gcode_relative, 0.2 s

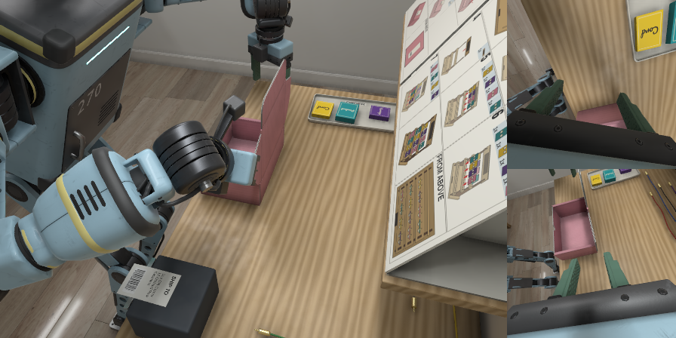R 505 -203 199, 3 71 -71, 100 -4 1, 40. L 457 217 111, 0 0 -100, 87 -50 0, 89. Base. Camera 689 -690 682, -22 69 -69, 96 27 -3

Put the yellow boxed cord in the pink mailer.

T2 G91 G1 X25.1 Y18.7 Z-6.5 A-0.1 B0.3 C-13.3 S89.1
